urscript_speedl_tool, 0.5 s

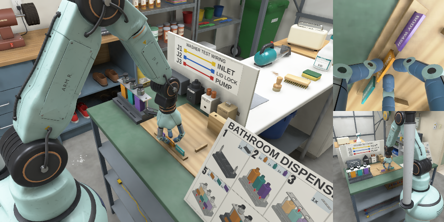R 22 636 696, 10 99 7, 79 -12 60, 17, tips 0 -18 145, 14 8 145, -14 8 145. Base. Camera 679, 0 59 81, 100 -1 0

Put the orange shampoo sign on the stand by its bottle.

speedl(in_tool([0.000, 0.000, 0.000, 0.00, 0.00, 0.00]), a=5)
rq_move(239)
set_thumb([0.000, 0.013, 0.000])
set_index([-0.013, -0.009, -0.001])
set_middle([0.012, -0.008, 0.000])
set_base([0.000, 0.000, 0.000])
